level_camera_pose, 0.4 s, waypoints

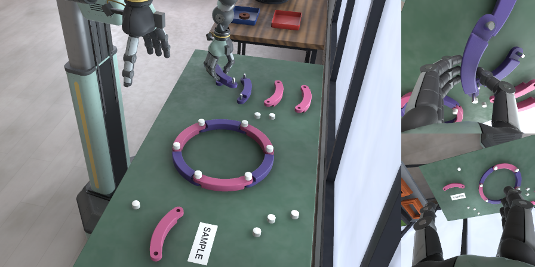R -128 496 878, 0 100 0, 38 0 92, 126, tips 0 -75 145, 23 74 147, 0 74 147, -23 74 147. L 78 846 1432, -2 100 -1, 89 2 45, 25, tips 0 22 145, 23 -19 146, 0 -20 147, -23 -19 146. Base. Camera 934, 0 62 78, 100 -1 0
R468624470500600500538500592126t500500500i500500500m500500500r500500500 L519712608498600499589502545025t500500500i500500500m500500500r500500500 B500500500

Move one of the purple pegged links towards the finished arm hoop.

R468624469500600500538500592126 L508722602497600499593503536010t500485495i500507498m500510498r500507498
